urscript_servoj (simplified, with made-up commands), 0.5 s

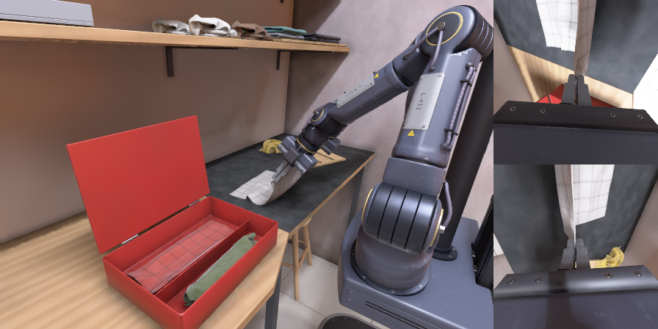R joints 36 11 58 135 -79 46 -16, 401 -201 117, 53 -15 -84, 85 8 52, 2. L joints 87 -45 119 121 -12 28 -46, 403 36 117, 53 18 -83, -85 11 -52, 2. Torso joints 442. Base. Camera 56 736 471, 51 -77 -38, -83 -56 2
right: servoj([0.6219, 0.1982, 1.0057, 2.3509, -1.3805, 0.8012, -0.2792])
right: rq_move(250)
left: servoj([1.5220, -0.7915, 2.0771, 2.1091, -0.2045, 0.4808, -0.8078])
left: rq_move(251)
set_torso([0.442])
set_base([0.000, 0.000, 0.0000])

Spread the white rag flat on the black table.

right: servoj([0.6035, 0.2039, 0.9936, 2.4805, -1.3899, 0.7994, -0.1782])
right: rq_move(245)
left: servoj([1.4906, -0.7855, 2.1568, 2.2149, -0.1790, 0.4678, -0.7358])
left: rq_move(255)
set_base([0.000, 0.000, 0.0001])
